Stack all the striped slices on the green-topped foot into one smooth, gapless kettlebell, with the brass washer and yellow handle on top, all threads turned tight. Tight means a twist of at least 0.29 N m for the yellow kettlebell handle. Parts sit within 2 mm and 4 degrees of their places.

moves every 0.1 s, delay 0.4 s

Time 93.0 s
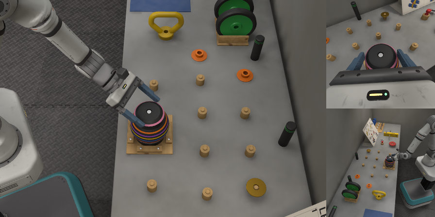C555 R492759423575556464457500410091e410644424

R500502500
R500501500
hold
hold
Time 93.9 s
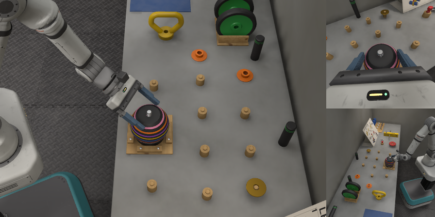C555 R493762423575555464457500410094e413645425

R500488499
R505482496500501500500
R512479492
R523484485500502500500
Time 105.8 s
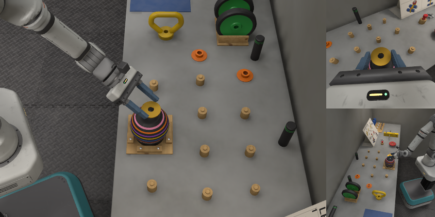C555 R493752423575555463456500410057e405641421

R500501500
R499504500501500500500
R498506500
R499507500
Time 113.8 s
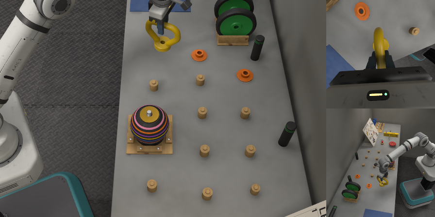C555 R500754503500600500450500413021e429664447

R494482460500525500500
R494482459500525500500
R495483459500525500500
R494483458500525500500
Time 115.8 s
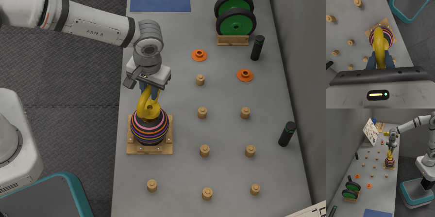C555 R491736424499600500410499543021e407640409

R496499502
R498500500
R499501499
R499502500
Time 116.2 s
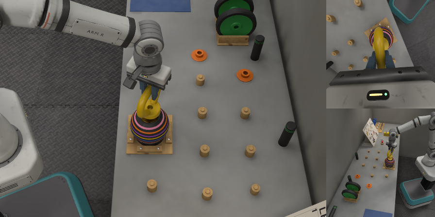C555 R491736424499600500410499543021e407640410

R500501500
R500501500500502500500
R499499500500511500500
R498499500500522500500
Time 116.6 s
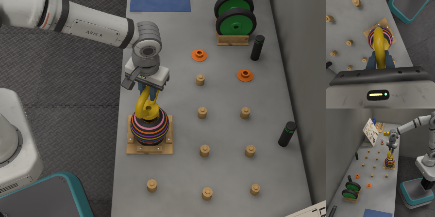C555 R490738424499600500410499543021e407640410

R498499500500535500500
R498499500500545500500
R498499500500549500500
R498499500500550500500
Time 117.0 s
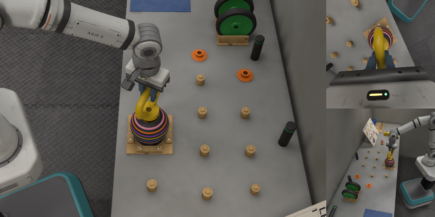C555 R491739424499600500415499553021e407641410

R498499500500550500500
R498499500500550500500
R498499500500551500500
R498499501500551500500
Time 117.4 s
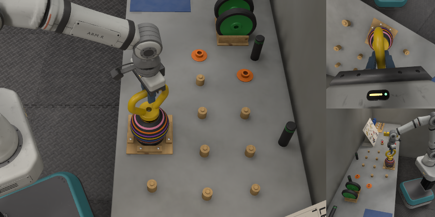C555 R491739424499600500465500594021e408641410

R498499501500550500500
R498499501500550500500
R498499501500551500500
R498499501500549500500
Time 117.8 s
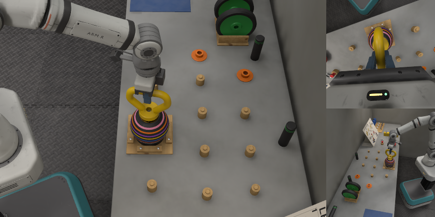C555 R491739424499600500538500592021e408641410

R498499501500540500500
R498499501500529500500
R498499501500516500500
hold
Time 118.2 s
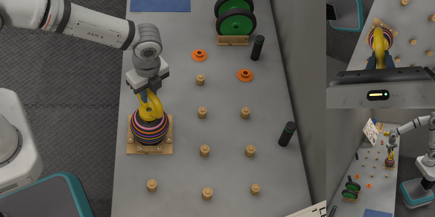C555 R490739424499600500591501542021e408641410

hold
R499499500500500500540
R499497500500500499540
R499496500500500499540
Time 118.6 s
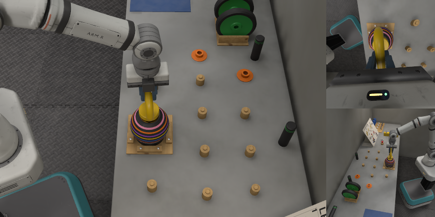C555 R490739424499600500600501508021e408641410

R500498501500500500540
R503500503500500500540
R505501505500500500540
R507500508500500500540
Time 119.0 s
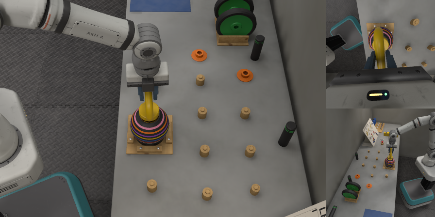C555 R490738424500600500600500507036e407640410

R509500510500500500540
R511500512500500500533
R512500513500499500500
R513500517500493500500
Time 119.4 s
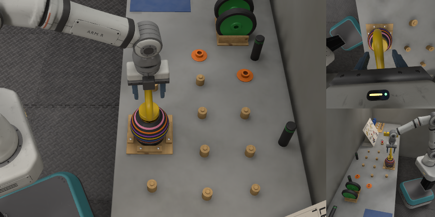C555 R492738426500600500600500507072e409641411

R515500520500486500500
R519500520500482500500
R523500516500482500500
R527500508501482499500
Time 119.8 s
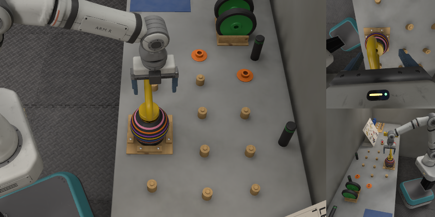C555 R496738431500600500600500509108e413643413

R527501499501482500500
R521500488500482500500
R512499481500482500500
R501499476500482499500
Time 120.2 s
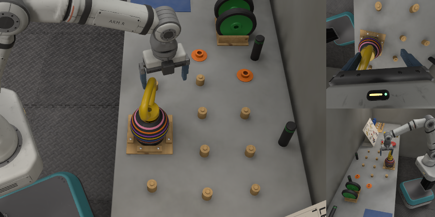C555 R505738439500600499594500534110e422648417

R490499476500482499500
R478500479500482500500
R469501484500482501500
R463500494500482500500
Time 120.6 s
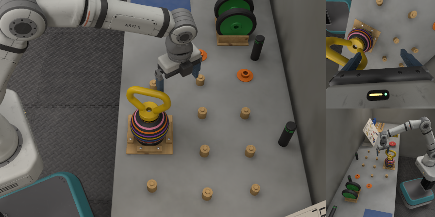C555 R512738434500600500581500558109e425650414

R460499505499482500500
R462500516499482500500
R466499524500483500500
R475499531500483500500
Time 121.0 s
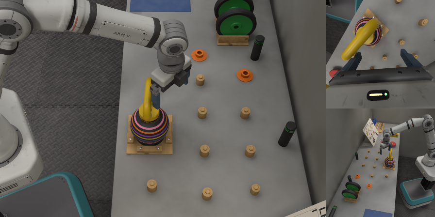C555 R500738426500600501560500580109e415644411

R484500535500482501500
R496500535500482501500
R506500532500483500500
R515500523500483500500
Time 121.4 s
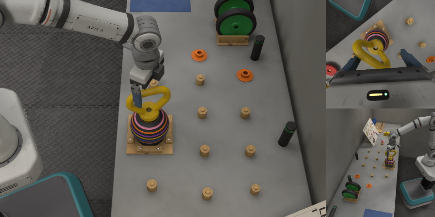C555 R487738433501600500540500592110e404640412

R520500513500482500500
R522500501501482500500
R522501491501482500500
R516501479500482500500
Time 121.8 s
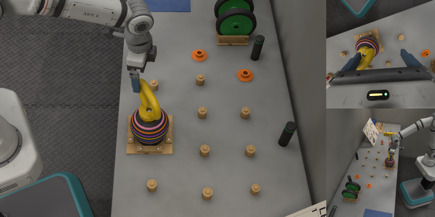C555 R486738447500600499514501599110e408641417

R508500471500482500500
R497500466500482500500
R487500465500482500500
R476500469500482500500
